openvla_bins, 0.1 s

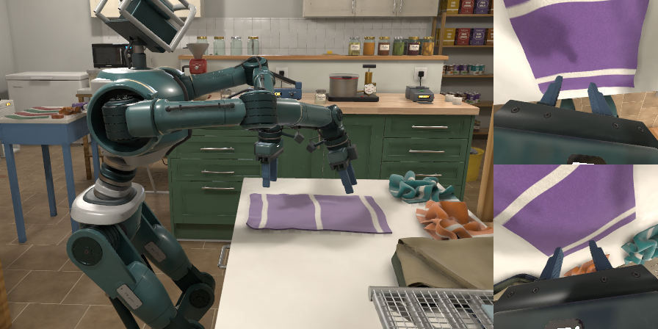R 298 59 1288, 35 91 24, 37 -36 86, 49. L 69 47 1338, 1 96 29, -39 27 -88, 49. Base. Camera 1312, 0 -96 -28

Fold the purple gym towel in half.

133 130 130 124 117 122 115 127 131 127 126 116 126 114 128 128 128
